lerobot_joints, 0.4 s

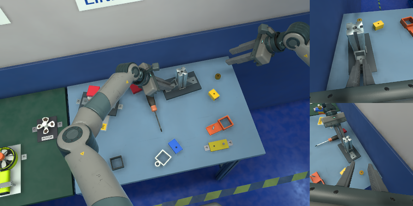R joints 52 40 -41 97 -107 73 -16, 719 -189 197, 37 53 -76, 82 -57 0, 42. L joints 69 26 -88 65 -71 50 -59, 735 57 34, 7 -61 -79, -99 -12 0, 9. Torso joints 762. Base. Camera 154 213 1123, 43 -7 -90, -22 -98 -3
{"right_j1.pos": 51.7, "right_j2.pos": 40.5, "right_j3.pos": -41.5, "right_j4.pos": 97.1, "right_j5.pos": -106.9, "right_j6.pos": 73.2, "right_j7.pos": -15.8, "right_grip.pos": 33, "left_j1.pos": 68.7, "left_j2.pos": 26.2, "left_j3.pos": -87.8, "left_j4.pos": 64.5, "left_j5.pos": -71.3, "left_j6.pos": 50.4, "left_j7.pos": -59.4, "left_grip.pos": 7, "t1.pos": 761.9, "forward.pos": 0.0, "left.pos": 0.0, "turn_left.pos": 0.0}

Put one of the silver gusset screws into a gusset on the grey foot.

{"right_j1.pos": 51.7, "right_j2.pos": 40.5, "right_j3.pos": -41.5, "right_j4.pos": 97.1, "right_j5.pos": -106.9, "right_j6.pos": 73.2, "right_j7.pos": -15.8, "right_grip.pos": 33, "left_j1.pos": 68.5, "left_j2.pos": 26.1, "left_j3.pos": -87.4, "left_j4.pos": 64.2, "left_j5.pos": -70.8, "left_j6.pos": 50.7, "left_j7.pos": -59.9, "left_grip.pos": 19, "t1.pos": 762.0, "forward.pos": 0.0, "left.pos": -0.1, "turn_left.pos": 0.0}
